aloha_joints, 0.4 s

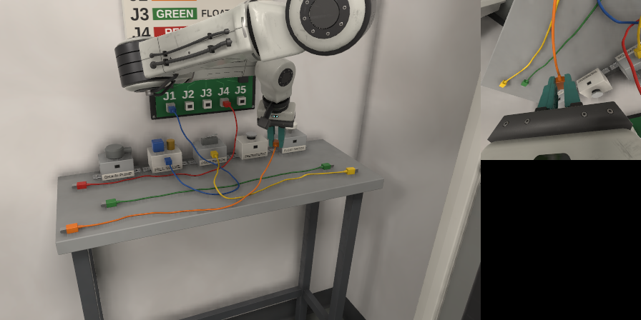R joints -46 73 103 117 -56 -70 -40, 731 -141 960, 28 -21 -94, 59 81 -1, 17. Torso joints 532. Base. Camera -176 353 1371, 84 -36 -42, -38 -92 2
[-0.796, 1.277, 1.796, 2.034, -0.986, -1.228, -0.700, 0.18, 0.532, 0.000, 0.000, 0.000]

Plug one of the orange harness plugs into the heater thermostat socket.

[-0.737, 1.202, 1.769, 1.909, -0.873, -1.299, -0.936, 0.00, 0.533, 0.000, 0.000, 0.000]
